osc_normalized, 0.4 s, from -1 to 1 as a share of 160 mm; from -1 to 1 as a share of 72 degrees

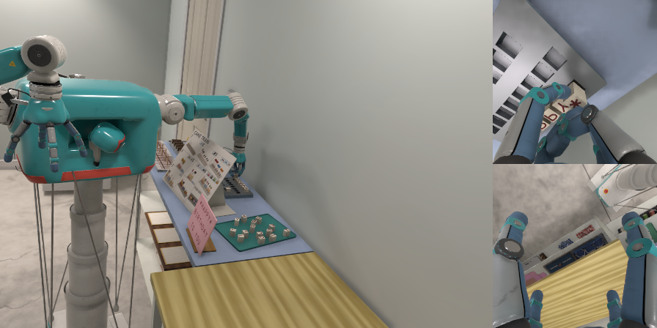R 442 -197 442, 0 0 -100, 0 100 0, 126, tips 0 -73 123, 72 0 123, 0 72 123, -72 0 123. L -146 770 49, 0 3 -100, -98 21 0, 0, tips 0 -24 80, 15 0 124, 0 5 96, -15 0 125. Base. Camera 1288 -327 759, -73 59 -34, 58 80 15

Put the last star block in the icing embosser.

[0.000, 0.000, 0.000, 0.000, 0.000, 0.000, -1.00, 0.000, 0.000, 0.000, 0.000, 0.000, 0.000, 0.000, 0.000, 0.000, 0.000, 0.000, 0.000, 0.000, -0.004, -0.020, 0.018, -0.011, 0.007, 1.00, 0.000, 0.000, 0.000, 0.000, 0.000, 0.000, 0.000, 0.000, 0.000, 0.000, 0.000, 0.000, 0.000, 0.000, 0.000]
